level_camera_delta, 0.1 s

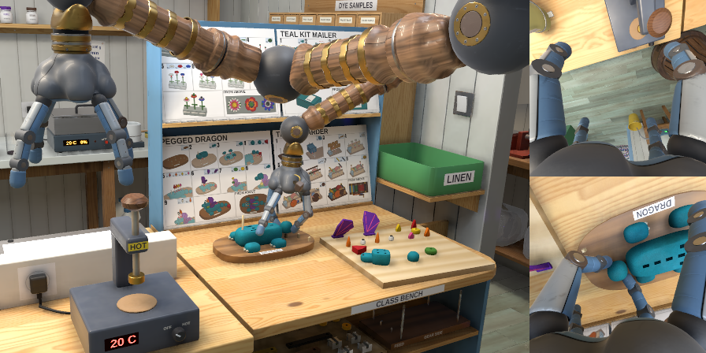R 84 568 1581, -4 100 -6, -82 0 57, 34, tips 0 -28 178, 137 0 165, 0 26 179, -137 0 164. L -300 233 910, 0 100 0, 54 0 84, 195, tips 0 110 179, 110 0 179, 0 -110 179, -110 0 179. Base. Camera 1490, 1 26 97, 100 -4 0

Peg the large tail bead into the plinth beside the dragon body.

R500503500501501499485t500502500i500500500m500497499r500500500 L500500500 B500500500
